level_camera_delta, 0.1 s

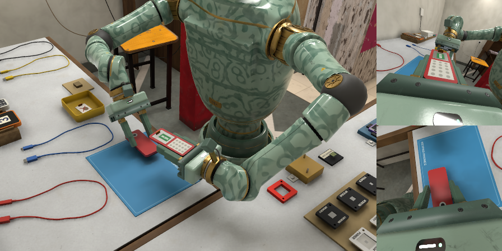R -110 673 831, 41 77 -50, -78 1 -63, 47. L -29 606 730, -78 0 63, 63 -2 78, 48. Base. Camera 717, 2 60 80, 100 -3 0

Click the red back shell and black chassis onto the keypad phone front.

R501455500500500500490 L500500500500500500490 B500500500
